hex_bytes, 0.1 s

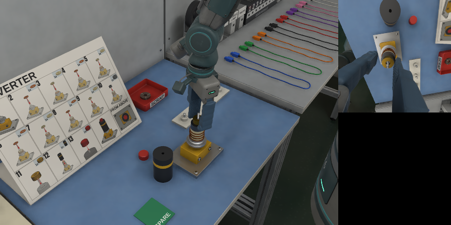R 75 599 719, -3 100 7, -43 -7 90, 42. Base. Camera 748, 0 64 77, 100 -1 0

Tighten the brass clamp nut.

82E7FA80080482D54E88A800800800
